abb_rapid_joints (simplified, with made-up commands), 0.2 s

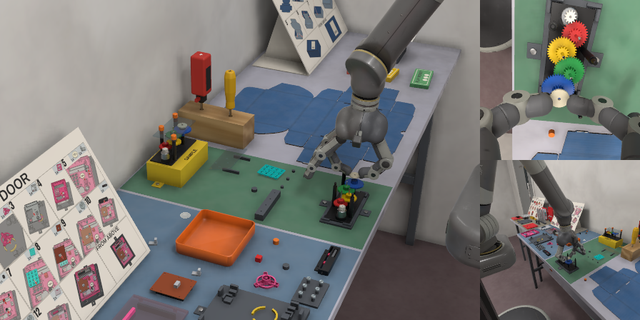R joints 39 18 22 134 -22 32 -23, 429 -120 75, 4 -1 -100, 98 18 4, 14, tips 0 -20 158, 30 100 174, 0 17 160, -30 100 174. Torso joints 732. Base. Camera -36 1360 1002, 39 -77 -50, -89 -46 1
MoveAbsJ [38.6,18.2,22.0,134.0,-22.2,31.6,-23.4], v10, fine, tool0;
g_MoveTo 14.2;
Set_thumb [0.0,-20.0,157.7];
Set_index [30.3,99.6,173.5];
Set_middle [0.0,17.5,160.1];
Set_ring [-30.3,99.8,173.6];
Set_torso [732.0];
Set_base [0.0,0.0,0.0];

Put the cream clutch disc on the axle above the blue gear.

MoveAbsJ [38.2,19.1,21.4,134.1,-22.7,30.4,-22.6], v40, fine, tool0;
g_MoveTo 0.0;
Set_thumb [0.0,-17.8,156.0];
Set_index [30.3,99.7,173.4];
Set_middle [0.0,12.8,157.2];
Set_ring [-30.3,100.2,173.4];
Set_base [-0.2,-0.1,0.0];
